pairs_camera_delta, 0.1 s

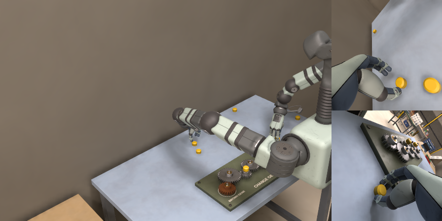R 541 132 2017, 6 86 51, -53 46 -71, 21, tips 12 20 104, 20 54 105, 5 54 106, -8 34 55. L 139 128 2012, 7 85 52, -54 47 -69, 39, tips 13 -13 104, 20 -65 105, 5 -65 105, -8 -34 55. Base. Camera 1209, -6 -85 -52

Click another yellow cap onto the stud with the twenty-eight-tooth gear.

R: position x=+0 y=+0 z=+0 rotation rx=-0.1 ry=-0.8 rz=-0.5 grip=-17 thumb thumb_x=+1 thumb_y=+14 thumb_z=-3 index index_x=-1 index_y=-4 index_z=-1 middle middle_x=+0 middle_y=-7 middle_z=-2 ring ring_x=+0 ring_y=+0 ring_z=-2 | L: position x=+0 y=+0 z=+0 grip=-1 thumb thumb_x=+0 thumb_y=+0 thumb_z=+0 index index_x=+0 index_y=+0 index_z=+0 middle middle_x=+0 middle_y=+0 middle_z=+0 ring ring_x=+0 ring_y=+0 ring_z=-1 | base forward=+0 left=+0 turn_left=+0.0
